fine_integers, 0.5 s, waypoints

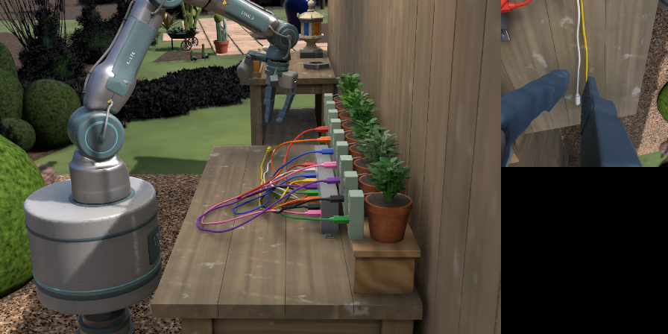R 493 259 151, -15 6 -99, -89 42 16, 22. Base. Camera 425 -1588 610, 0 95 -31, 100 -1 -3
49289,25934,15052,16290,-25695,-1934,2182,0,0,0

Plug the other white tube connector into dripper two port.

49795,37166,10054,18776,-23773,-2009,2181,3,0,0
